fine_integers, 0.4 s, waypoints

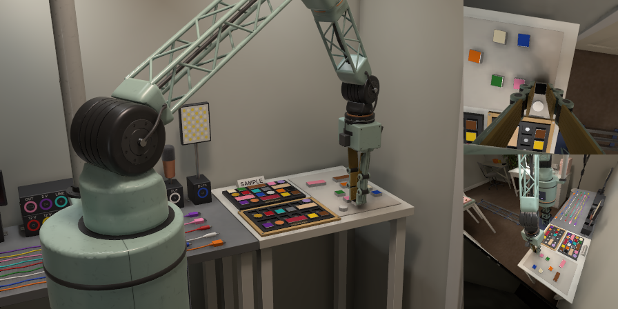R 819 357 46, 0 0 -100, -1 -100 0, 27. Base. Camera -182 -1168 795, 34 88 -32, 93 -37 -4
81927,35654,4630,-31406,158,19,2663,0,0,0

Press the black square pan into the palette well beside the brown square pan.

77809,36364,6096,-31416,161,33,1754,2,-12,1
